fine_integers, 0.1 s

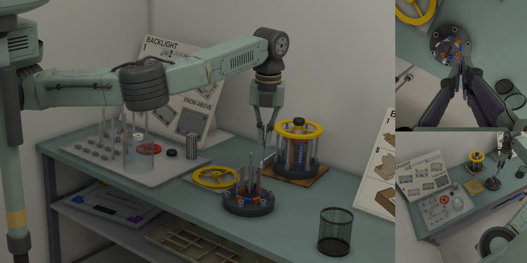R 663 -412 196, 0 -1 -100, 53 -85 1, 3. Camera -604 -1301 827, 70 61 -37, 67 -75 2
66262,-41200,19605,30142,8613,-18,309

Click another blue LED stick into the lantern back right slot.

66321,-41074,19005,30185,8483,118,0
